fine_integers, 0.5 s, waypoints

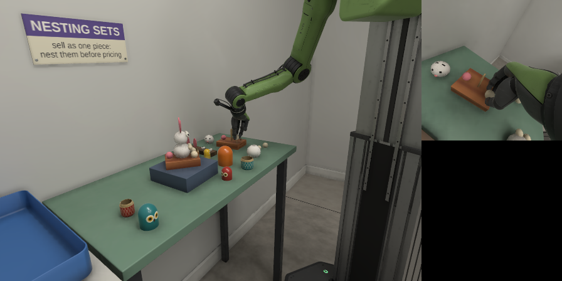R 252 -456 61, 10 -12 -99, -76 -65 0, 17, tips 15 30 124, 24 62 125, 6 63 125, -10 42 56. Base. Camera 732 515 376, -33 -90 -29, -93 36 -5
25212,-45631,6111,27830,-12898,2165,1716,1471,3012,12433,2386,6184,12545,578,6271,12542,-986,4212,5577,0,0,0

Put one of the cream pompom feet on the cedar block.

25093,-45717,5754,27827,-12889,2162,220,1669,4397,12041,2302,5417,12363,561,5639,12312,-983,4216,5569,-2,0,1
